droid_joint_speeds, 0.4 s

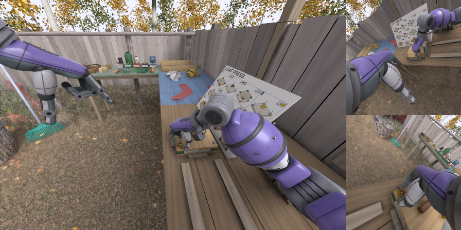R joints 81 29 -43 114 54 -87 12, 503 -27 60, 0 0 -100, 66 75 0, 27, tips 15 18 124, 15 77 126, 6 43 74, -10 40 66. L joints 104 59 -27 120 98 -100 14, 424 207 270, 0 0 -100, -72 69 0, 72, tips 15 13 123, 15 -106 124, 6 -44 74, -10 -40 66. Torso joints 355. Base. Head 0 35. Camera 195 0 412, 82 0 -57, 0 -100 0

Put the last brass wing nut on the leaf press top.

[0.13, -0.03, 0.05, 0.01, 0.09, -0.12, 0.05, 0.71, 0.000, 0.000, 0.000, 0.000, 0.000, 0.000, 0.000, 0.000, 0.000, 0.000, 0.000, 0.000, 0.00, 0.00, 0.00, 0.00, 0.00, 0.00, 0.00, 0.25, 0.000, 0.000, 0.000, 0.000, 0.000, 0.000, 0.000, 0.000, 0.000, 0.000, 0.000, 0.000, 0.000, 0.000, 0.000, 0.000, 0.00, 0.00]
